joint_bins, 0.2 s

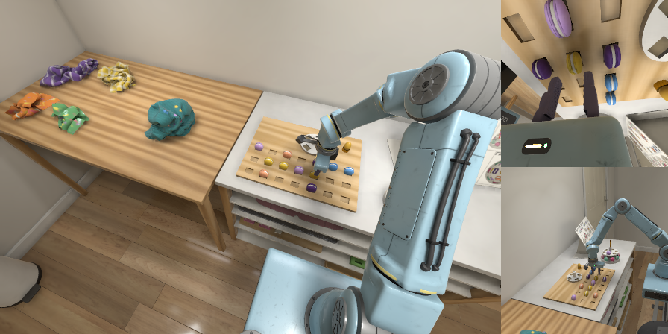R joints -1 43 20 109 -36 38 118, 530 128 70, -1 -1 -100, 100 1 -1, 36. Torso joints 535. Base. Camera 8 209 712, 54 20 -82, 34 -94 0

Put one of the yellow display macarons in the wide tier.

125 133 124 129 128 121 133 127 128 128 128 128
